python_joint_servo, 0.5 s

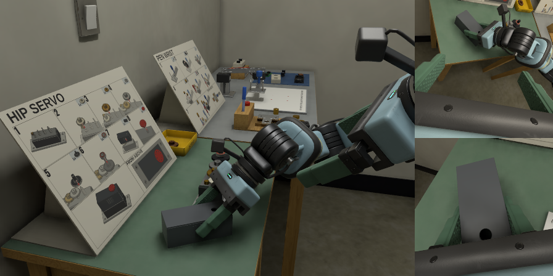R joints 85 13 -58 96 -155 72 37, 632 23 32, 67 34 -66, 46 -89 0, 56. L joints 100 54 -29 139 -95 86 53, 432 164 266, 53 -54 -65, -50 -82 27, 110. Torso joints 330. Base. Camera 520 582 447, 15 -91 -38, -99 -17 0
right.servo_j([1.482, 0.232, -1.014, 1.677, -2.713, 1.256, 0.643])
right.gripper.move(0.056)
left.servo_j([1.740, 0.937, -0.512, 2.424, -1.651, 1.509, 0.921])
left.gripper.move(0.110)
torso.move(0.330)
base.move(0.000, 0.000, 0.000)

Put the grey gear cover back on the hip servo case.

right.servo_j([1.619, 0.323, -0.948, 1.714, -2.358, 1.241, 0.374])
right.gripper.move(0.046)
left.servo_j([1.743, 0.936, -0.512, 2.423, -1.649, 1.511, 0.922])
